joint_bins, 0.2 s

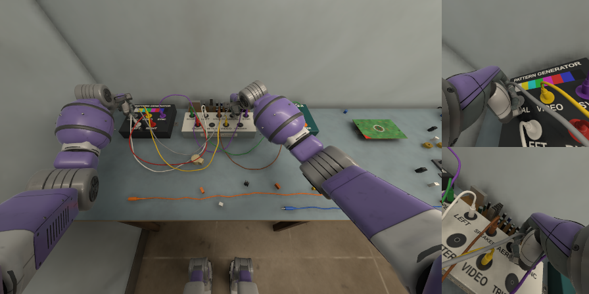R joints 70 14 -44 71 22 -60 29, 660 -57 860, 9 6 -99, 98 16 10, 1, tips 17 35 106, 19 57 108, 6 45 62, -10 43 56. L joints 62 26 -3 63 18 -61 15, 657 401 862, 10 -5 -99, -93 -37 -8, 0, tips 18 -36 106, 18 -57 108, 6 -45 62, -10 -43 56. Torso joints 450. Base. Head 0 55. Camera 149 0 1325, 57 0 -82, 0 -100 0

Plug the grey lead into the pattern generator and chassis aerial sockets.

128 128 128 128 128 128 128 0 129 132 125 129 125 125 128 128 128 128 128 128 128 128 128 128 128 128 128 1 128 128 128 128 128 128 128 128 128 128 128 128 128 128 128 128 128 128
